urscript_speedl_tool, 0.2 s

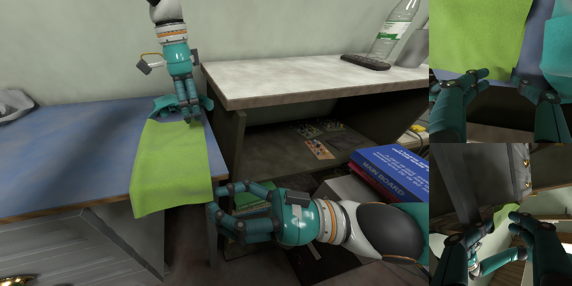R 11 256 141, -96 11 24, -26 -15 -95, 27, tips 0 -22 146, 12 21 147, -12 21 147. L -60 188 347, 13 99 -8, -23 11 97, 38, tips 0 28 146, 12 -27 147, -12 -27 146. Base. Head 0 40. Camera 1053, 0 64 77, 100 0 0

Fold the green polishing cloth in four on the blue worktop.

speedl(in_tool([-0.004, -0.011, 0.048, 0.00, 0.00, 0.00]), a=5) # right
rq_move(201) # right
set_thumb([0.000, 0.000, 0.000]) # right
set_index([0.000, 0.000, 0.000]) # right
set_middle([0.000, 0.000, 0.000]) # right
speedl(in_tool([-0.005, 0.013, 0.042, 0.00, 0.00, 0.00]), a=5) # left
rq_move(177) # left
set_thumb([0.000, 0.000, 0.000]) # left
set_index([0.000, 0.000, 0.000]) # left
set_middle([0.000, 0.000, 0.000]) # left
set_base([0.000, 0.000, 0.00])
set_head([0.00, 0.00])
